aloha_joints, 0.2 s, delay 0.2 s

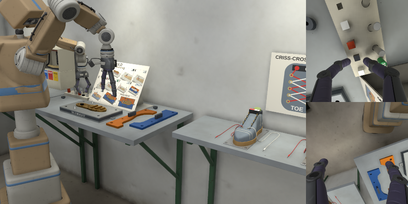R joints -19 145 28 120 -56 39 66, 327 -344 255, 0 0 -100, 0 100 0, 126, tips 0 -74 146, 0 74 147. L joints 103 47 -126 68 -68 17 -60, 437 480 53, 0 0 -100, 99 16 0, 27, tips 0 22 146, 0 -22 146. Torso joints 528. Base. Camera -139 -1639 593, 45 85 -28, 88 -47 0
[1.799, 0.829, -2.194, 1.184, -1.182, 0.297, -1.039, 0.21, 0.000, 0.022, 0.146, 0.000, -0.022, 0.146, -0.336, 2.522, 0.481, 2.092, -0.984, 0.689, 1.150, 1.00, 0.000, -0.074, 0.146, 0.000, 0.074, 0.147, 0.528, 0.000, 0.000, 0.000]

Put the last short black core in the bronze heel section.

[1.800, 0.830, -2.191, 1.193, -1.184, 0.293, -1.032, 0.21, 0.000, 0.022, 0.146, 0.000, -0.022, 0.146, -0.336, 2.522, 0.481, 2.092, -0.984, 0.689, 1.150, 1.00, 0.000, -0.074, 0.146, 0.000, 0.074, 0.147, 0.528, 0.000, 0.000, 0.000]
